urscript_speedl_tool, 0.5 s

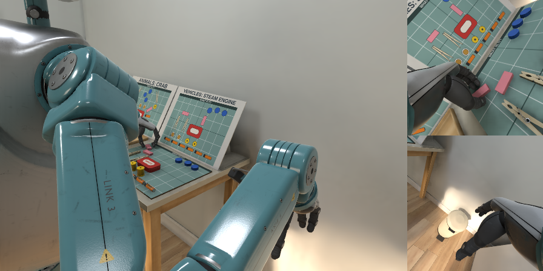R 188 357 423, 0 100 0, 71 0 70, 96, tips 15 -12 123, 21 106 124, 4 106 125. L -236 475 1154, 0 100 0, -91 0 -42, 32, tips 15 -24 124, 24 -70 125, 6 -71 125. Base. Camera 1242, 2 34 94, 100 -4 0

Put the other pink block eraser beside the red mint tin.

speedl(in_tool([0.000, 0.000, 0.000, 0.00, 0.00, 0.00]), a=5) # right
rq_move(0) # right
set_thumb([0.000, 0.000, 0.000]) # right
set_index([0.000, 0.000, 0.000]) # right
set_middle([0.000, 0.000, 0.000]) # right
speedl(in_tool([0.000, -0.001, 0.011, 0.00, 0.00, 0.00]), a=5) # left
rq_move(205) # left
set_thumb([0.000, -0.016, 0.000]) # left
set_index([0.000, 0.015, 0.000]) # left
set_middle([0.000, 0.015, 0.000]) # left
set_base([0.000, 0.000, 0.000])
